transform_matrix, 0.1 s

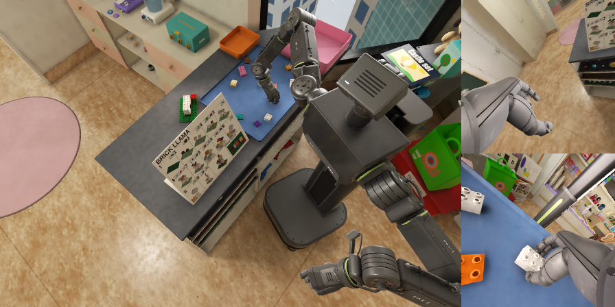R 12 -481 17, 0 0 -100, -29 96 0, 30, tips 13 17 104, 20 59 105, 5 60 105, -9 34 55, -18 33 50. L 380 299 361, 0 0 -100, -97 26 0, 30, tips 13 -10 104, 12 -69 105, 5 -37 63, -8 -34 55, -17 -32 50. Base. Camera 555 240 1157, -16 -42 -89, -89 45 -6
right matrix: -0.957 -0.288 0.004 0.012 -0.288 0.958 0.001 -0.481 -0.004 0.000 -1.000 0.017; gripper: 0.030; thumb: 0.013 0.017 0.104; index: 0.020 0.059 0.105; middle: 0.005 0.060 0.105; ring: -0.009 0.034 0.055; little: -0.018 0.033 0.050
left matrix: -0.257 -0.966 -0.003 0.380 -0.966 0.257 -0.004 0.299 0.004 0.002 -1.000 0.361; gripper: 0.030; thumb: 0.013 -0.010 0.104; index: 0.012 -0.069 0.105; middle: 0.005 -0.037 0.063; ring: -0.008 -0.034 0.055; little: -0.017 -0.032 0.050
base: 0.000 0.000 0.000

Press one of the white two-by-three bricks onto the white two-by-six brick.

right matrix: -0.957 -0.288 0.004 0.012 -0.288 0.958 0.000 -0.481 -0.004 -0.001 -1.000 0.017; gripper: 0.014; thumb: 0.012 0.019 0.104; index: 0.020 0.055 0.105; middle: 0.005 0.056 0.105; little: -0.017 0.032 0.051
left matrix: -0.257 -0.966 -0.004 0.380 -0.966 0.257 -0.004 0.299 0.005 0.002 -1.000 0.361; thumb: 0.012 -0.010 0.105; ring: -0.008 -0.034 0.054
